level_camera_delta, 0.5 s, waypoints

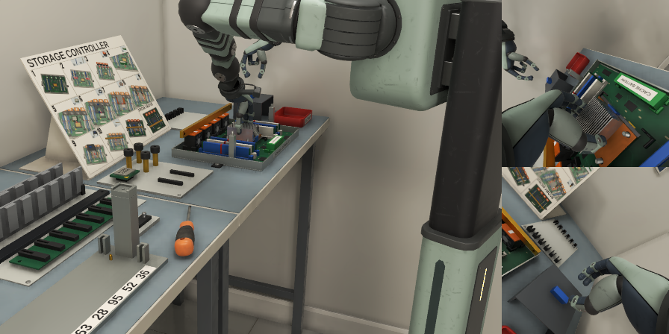R 17 344 1708, 0 100 1, -94 -1 35, 28, tips 13 19 104, 20 60 106, 5 59 105, -8 34 55. L -8 434 1440, 0 100 0, -36 0 -93, 48, tips 13 -7 105, 18 -68 106, 3 -68 105, -11 -68 102. Base. Camera 481, 1 36 93, 100 -2 0

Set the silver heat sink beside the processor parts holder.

R500500500500500500501t500500500i500500500m500500500r500500500 L500480500500500500483t502466492i500519496m500512497r500505499 B500500500
